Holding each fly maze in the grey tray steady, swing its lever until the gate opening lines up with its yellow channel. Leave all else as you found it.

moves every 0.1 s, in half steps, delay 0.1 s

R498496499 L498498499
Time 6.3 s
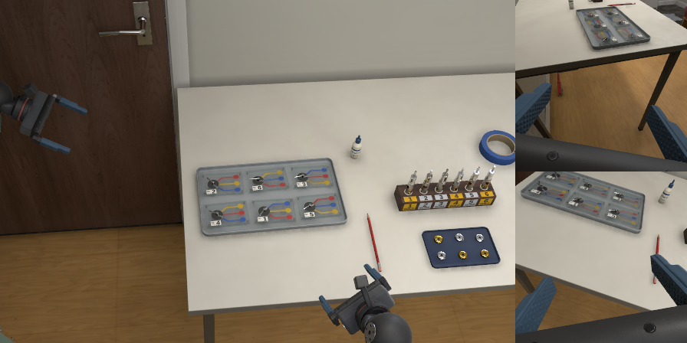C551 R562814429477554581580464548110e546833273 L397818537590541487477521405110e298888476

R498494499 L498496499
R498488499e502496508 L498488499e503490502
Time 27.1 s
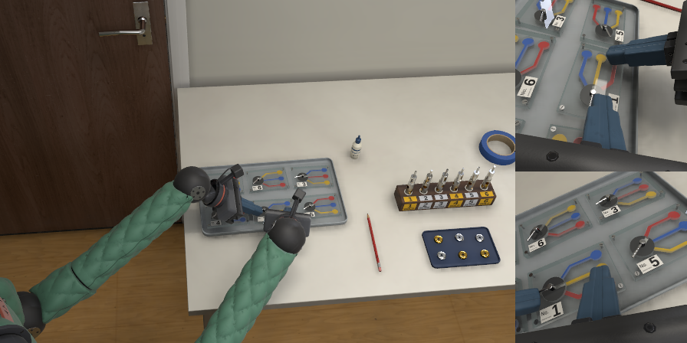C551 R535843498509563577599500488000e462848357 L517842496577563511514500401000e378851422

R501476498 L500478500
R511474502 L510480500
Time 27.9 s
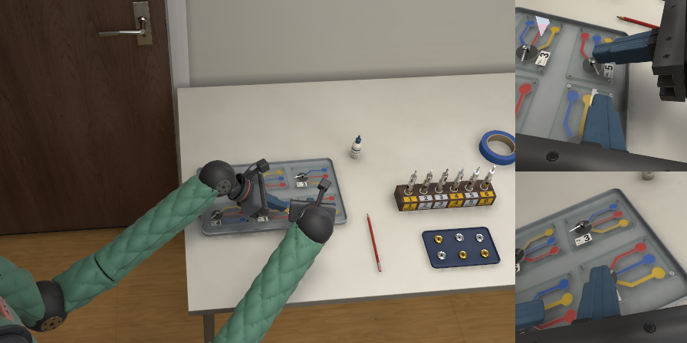C551 R553838504506563578600501492000e477841365 L537838497577563509511500401000e393845428

R555500519501496498500 L563500500499502497500e541476536
R541502514 L545502502499502497500e526480540
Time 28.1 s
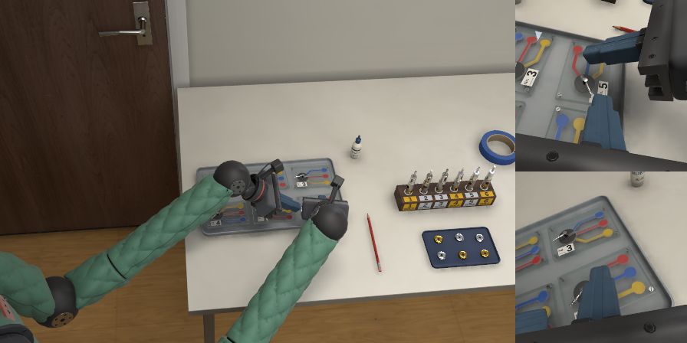C551 R560839506504562578600500494000e482838367 L544838496578562508511500401000e398843430

R528502509 L528502502
R515500506500498500500 L514500500
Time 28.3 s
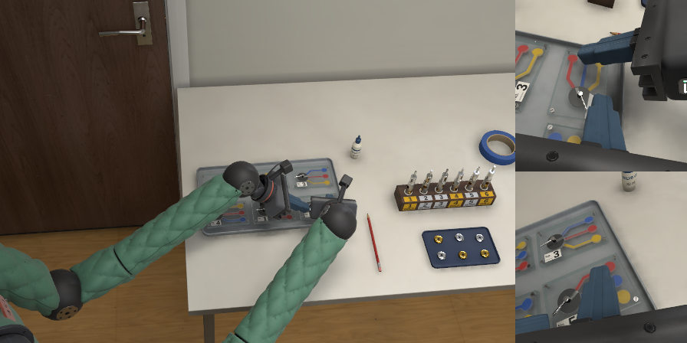C551 R564840508504562578600500494000e484836368 L549839497578562508510499401000e400841432

L506500499
R500496500 L500498500
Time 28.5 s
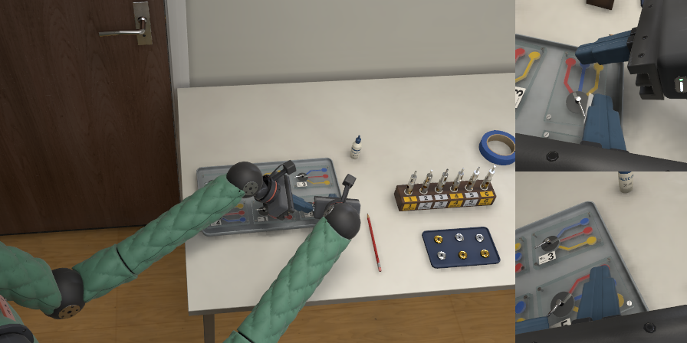C551 R564840508504562578600500495000e485836369 L549839497578562508510500401000e400841432

hold
hold
hold
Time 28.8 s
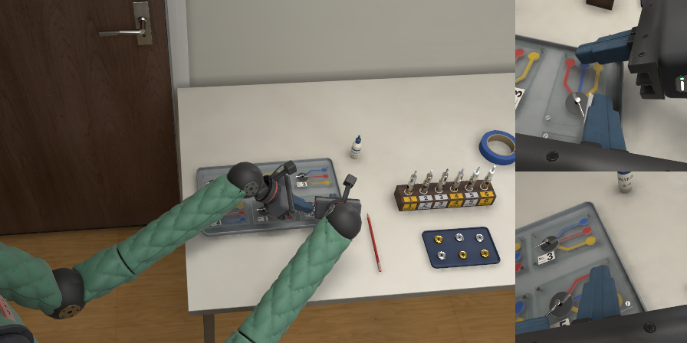C551 R564840508504562578600500495000e485836369 L549839497578562508510500401000e400841432

hold
R498496499
L494498501
hold
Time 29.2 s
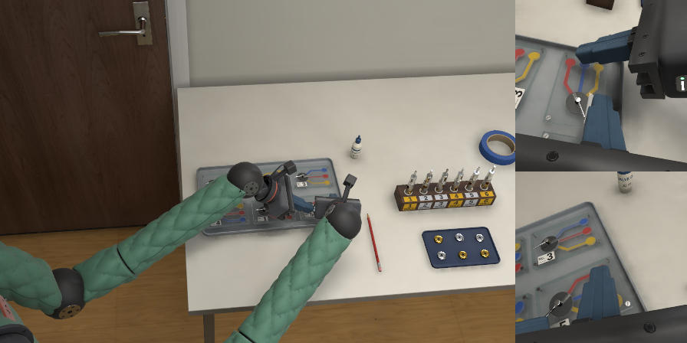C551 R564840508504562578600500495000e485836369 L549839497578562508510500401000e400841432

hold
hold
R498506499 L498504499
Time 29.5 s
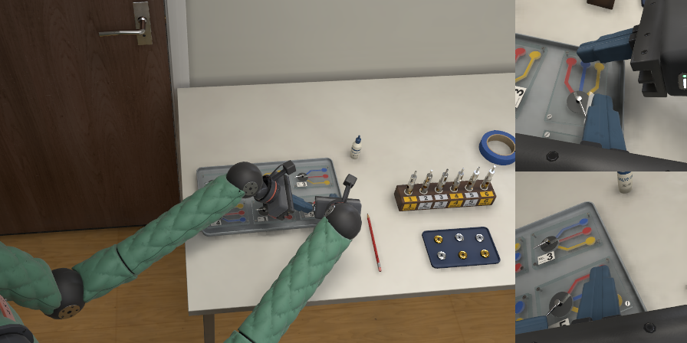C551 R564840508504562578600500495000e485836369 L549839497578562508510500401000e400841432

R499516497501502498500 L498512499503502499500
R497516498 L497514501
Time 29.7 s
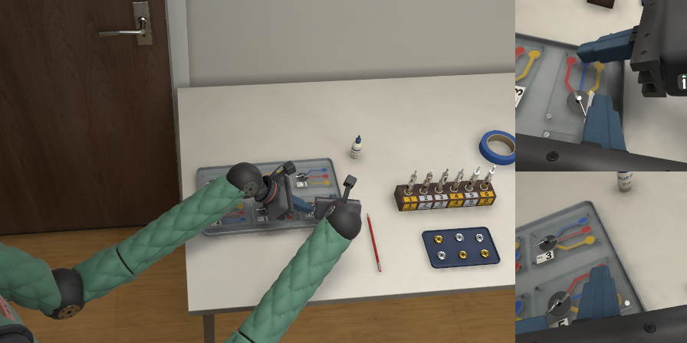C551 R565842507504562578600500494000e484836368 L549841497578562508509500400000e400841432

R497508501 L496508502500500500500
R498502499 L493502507
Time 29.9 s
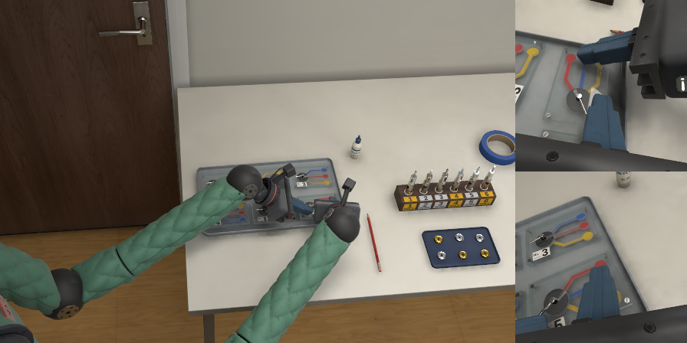C551 R564843508505562579600500494000e484836368 L549842497578562508509501400000e399841432

L488498514
L485498521
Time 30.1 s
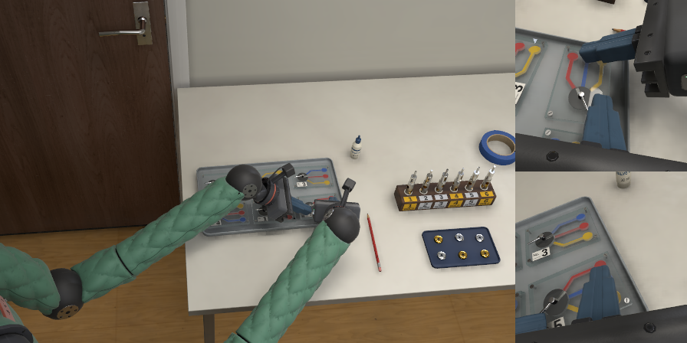C551 R565843507505561579600500494000e484836368 L547842499578562508510500400000e399841433

R497502501 L486498524
L492498522
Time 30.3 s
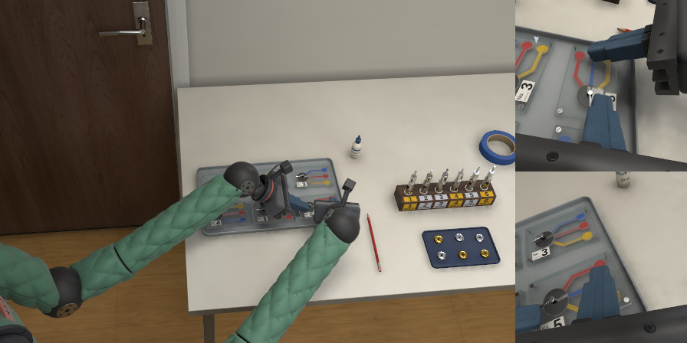C551 R565843507505561579600500494000e484836368 L546843501578562508509500400000e398841434

L497496515
L499494509
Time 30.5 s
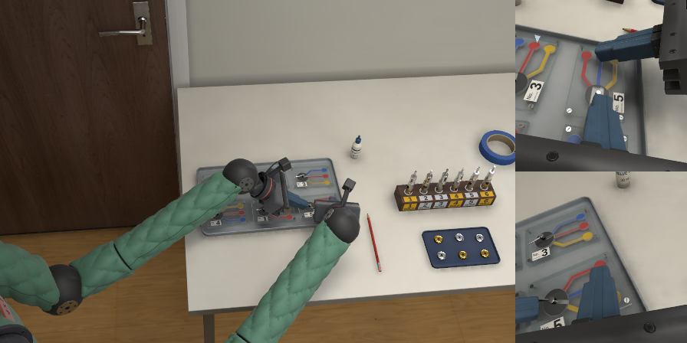C551 R565843507505561579600500494000e484836368 L546843503578562508509500400000e399841435

L499496504
L499496502
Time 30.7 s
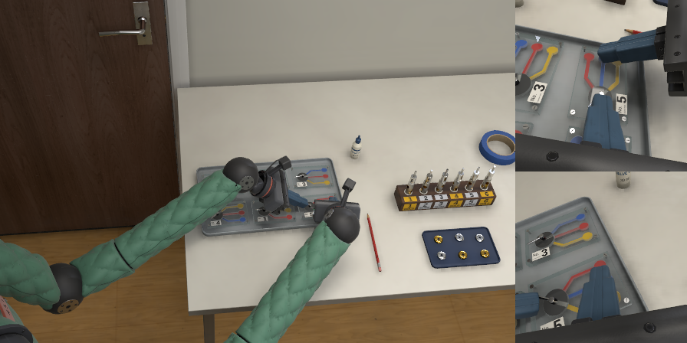C551 R565843507505561579600500494000e484836368 L546843503578562508509500400000e399841436

hold
hold
